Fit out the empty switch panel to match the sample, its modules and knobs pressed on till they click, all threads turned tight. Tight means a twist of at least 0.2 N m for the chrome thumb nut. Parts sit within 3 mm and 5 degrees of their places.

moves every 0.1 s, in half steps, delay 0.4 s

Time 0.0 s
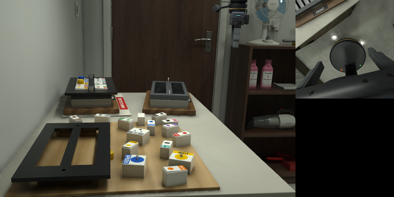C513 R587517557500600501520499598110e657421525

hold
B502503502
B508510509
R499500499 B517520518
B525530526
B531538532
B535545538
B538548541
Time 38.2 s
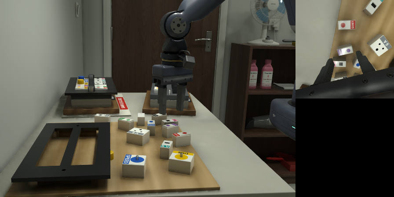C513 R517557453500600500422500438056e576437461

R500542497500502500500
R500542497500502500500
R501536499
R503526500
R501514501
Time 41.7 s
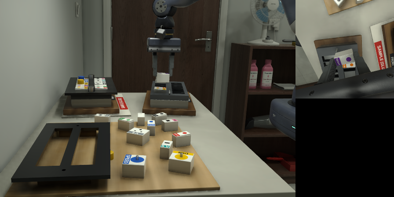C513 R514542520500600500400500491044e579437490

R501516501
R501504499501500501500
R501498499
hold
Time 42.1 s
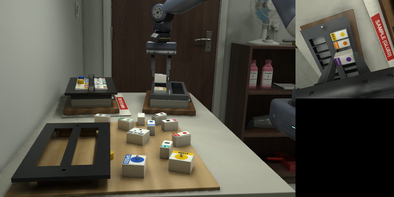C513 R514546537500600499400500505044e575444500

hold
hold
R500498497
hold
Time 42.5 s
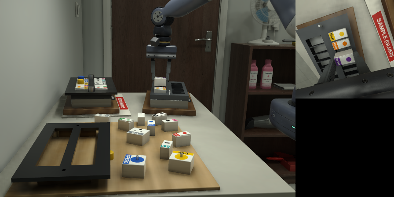C513 R514549538499600500400499506044e575444500

hold
R501498499
hold
R501500499
R504506499
R504514499
R503518500
R501520499
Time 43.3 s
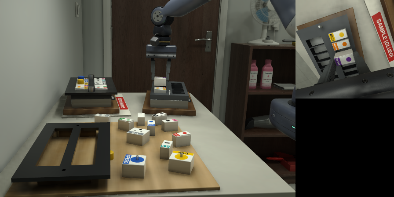C513 R513549537499600500400499506044e575444500

R501522499
R501526499
R501530501
R500534500
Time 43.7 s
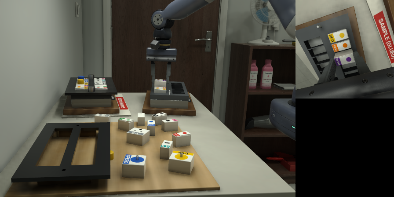C513 R514552537499600500400500506044e574445501

R500532500
R500538500
R501532501
R501528501
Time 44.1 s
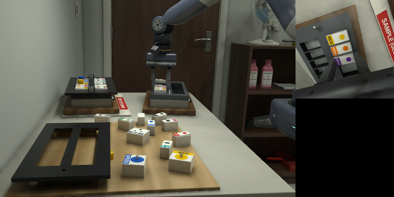C513 R514557537499600500400500506044e572447502

R501512501
R501496501
R501492501
hold
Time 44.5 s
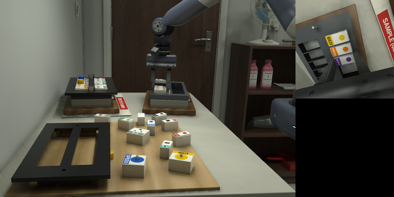C513 R514558537499600500400499506044e571448502

hold
R501492501501500499512
hold
hold
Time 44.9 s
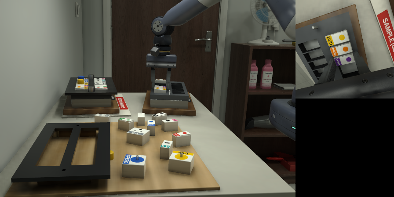C513 R514558537499600500400499506044e572448502

R501498499
R500484497
R501460496
R503442475500494500500
R505438439500484500500
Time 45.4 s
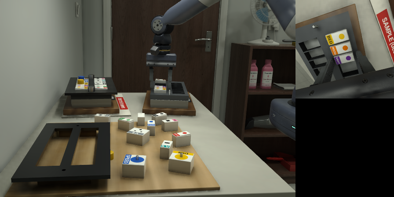C513 R514557537500600500400500506056e572447502

R505454405500474500500
R506480383500468500500
R506500371500464500500
R507504370499464499500
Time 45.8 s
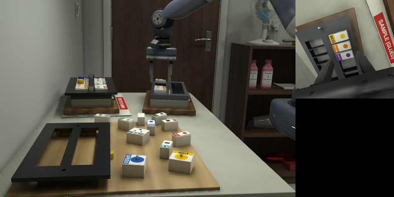C513 R514550535500600500400500504056e575444499

R506504374497464500500
R506504374499464501500
R506504371500464500500
R504504373499466499500
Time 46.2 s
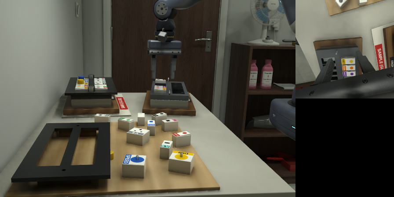C513 R514544515500600501401500485056e580436486

R504504373497466500500
R504504373499464501500
R506504374500464500500
R504504373499464499500
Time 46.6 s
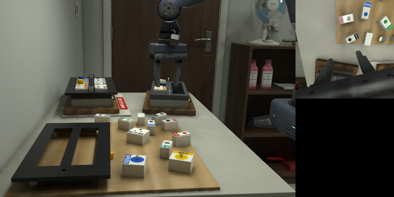C513 R516545487500600501409500458056e581433474

R504504373497464500500
R504504373499464501500
R506504374499466501500
R504502373499466499500
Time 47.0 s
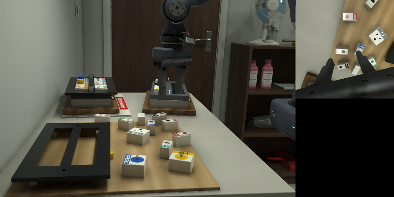C513 R517546455500600501426500433056e582433462

R504510378499466499500
R504520384499466501500
R504534412499474501500
R502544456
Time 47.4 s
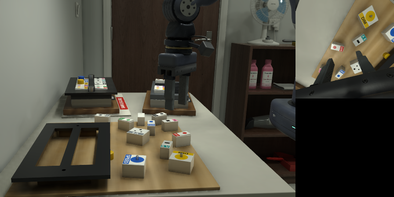C513 R518547427499600501446500416056e580436450

R500538489497496500500
R500516500
hold
hold
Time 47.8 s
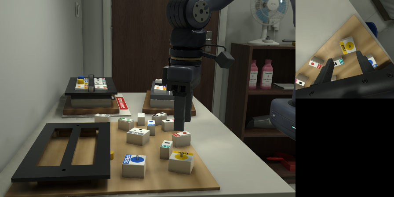C513 R518550404500600501466501406056e577442437

hold
hold
hold
R501498504
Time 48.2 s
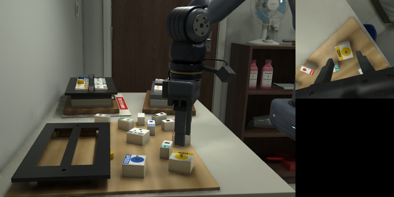C513 R518557401500600500469500405056e575445435

hold
R501498504
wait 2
R501514501
R501530501
R503540503
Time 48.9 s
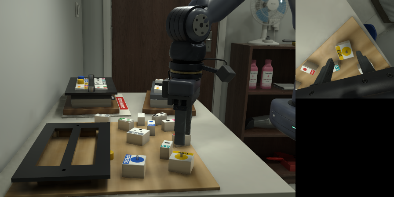C513 R518557401500600500469500405056e575444435

R501542501
R501534501
R501524501
R501512501
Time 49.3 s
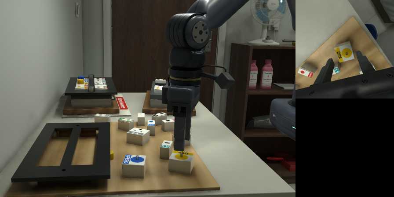C513 R518561401500600500469500405056e574446435

R500504503
hold
hold
R501498501500500500478
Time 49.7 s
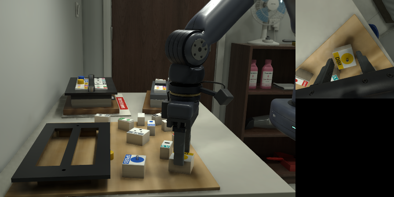C513 R519568401500600500469500405056e571450433

hold
hold
hold
R503494503
R501472501
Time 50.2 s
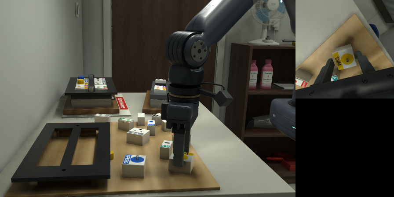C513 R518569401500600500469500405055e571450433

R501446501
R503414506
R501392516500504500500
R499398545500512500500
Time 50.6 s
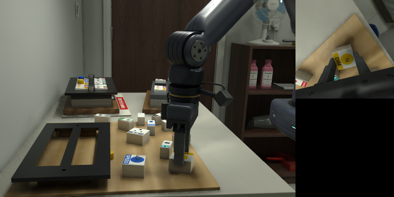C513 R518569401500600500469500405044e571450433

R501420578500520500500
R500454603500526500500
R499482619501530499500
R497498623501532499500
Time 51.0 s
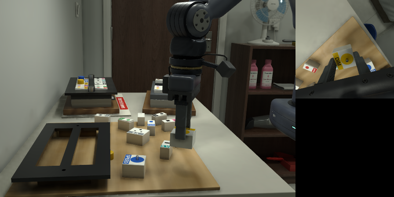C513 R518555402500600500469500405044e578442437

R497500626500532500500
R499500624500532500500
R499500624503532500500
R499500624503532500500
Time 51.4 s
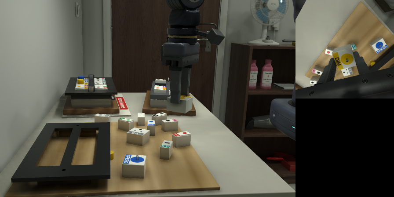C513 R518540423500600500451500413044e583434450

R497500620500532500500
R496500622500532500500
R499502624501532501500
R499502622501530501500
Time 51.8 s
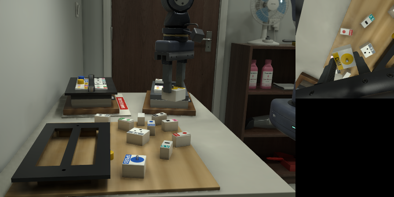C513 R517541447500600499434499425044e584431461

R497500623501530499500
R496500622501532499500
R497502623501532501500
R497500623501532501500
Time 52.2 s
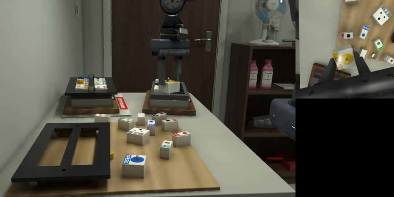C513 R516541477500600499416499446044e584431472

R497500623501532499500
R497500623501532499500
R497502620501532501500
R497506615501530501500
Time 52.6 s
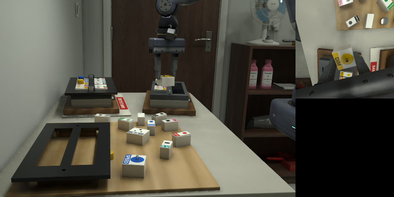C513 R515542504500600499405500468044e582434483

R499514607500528500500
R499528571500518500500
R501536530
R500524506503502500500
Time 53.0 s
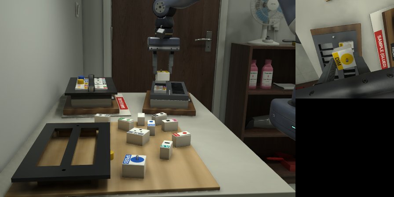C513 R515542528500600500401500488044e578439495

R500508500
hold
hold
hold
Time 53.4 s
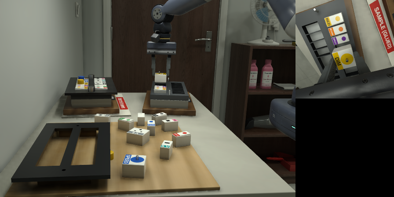C513 R514548547500600499400500505044e575447505

hold
R501498496
hold
R501498496
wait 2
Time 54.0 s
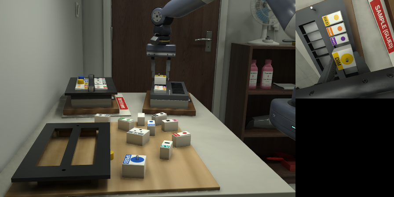C513 R514549547500600500400500506044e574447505

hold
R503506500
R503514500
R504520499
R503520500
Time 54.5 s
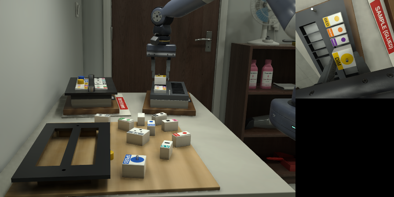C513 R514549546500600500400500506044e574447505

R501524499
R501526499
R501530501
R501532501
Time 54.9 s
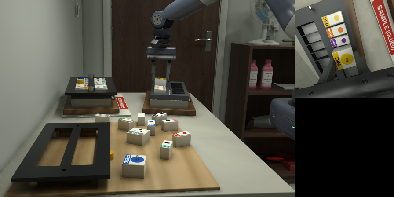C513 R514552546500600500400500506044e574448505

R501532501
R501534501
hold
R501528501
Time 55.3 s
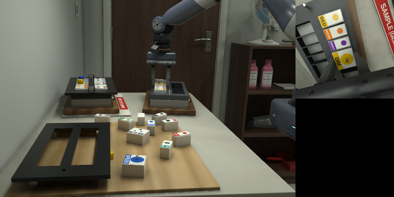C513 R514557546500600500400500506044e572450506

R501512501
R501494501
R501492501
R501490501
hold
